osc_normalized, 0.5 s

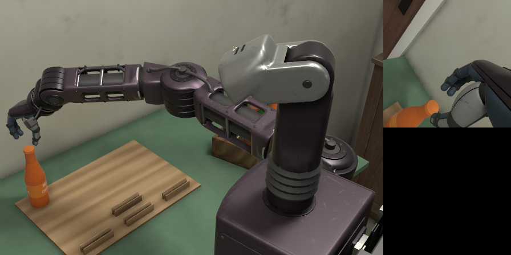R 722 -41 221, 11 -3 -99, 98 18 10, 35, tips 12 15 104, 19 63 106, 5 63 105, -8 34 55, -18 33 50. Base. Camera -143 474 915, 50 -65 -58, -79 -61 1

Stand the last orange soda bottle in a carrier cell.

[-0.002, -0.015, -0.001, 0.004, -0.002, 0.000, 0.14, 0.000, 0.000, 0.000, 0.000, 0.000, 0.000, 0.000, 0.000, 0.000, 0.000, 0.000, 0.000, 0.000, 0.000, 0.000, -0.003, -0.015, -0.002]
